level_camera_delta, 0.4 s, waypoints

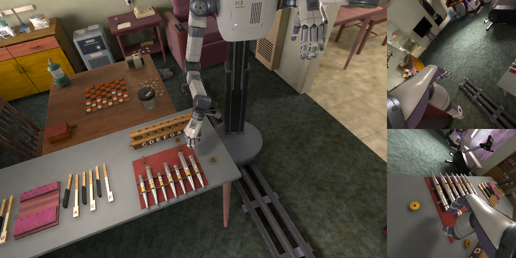R -76 933 746, 0 100 0, -55 0 -84, 37, tips 15 21 125, 24 72 126, 6 72 125, -10 40 66, -21 39 60. L 308 400 696, 0 100 0, -1 0 100, 96, tips 15 12 123, 21 -106 124, 4 -106 125, -13 -107 122, -28 -104 102. Base. Camera 1816, -7 74 67, 100 10 0

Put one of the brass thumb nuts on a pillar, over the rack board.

R583535441499453500499t500500500i500500500m500500500r500500500l500500500 L500500500500500500500 B500500500
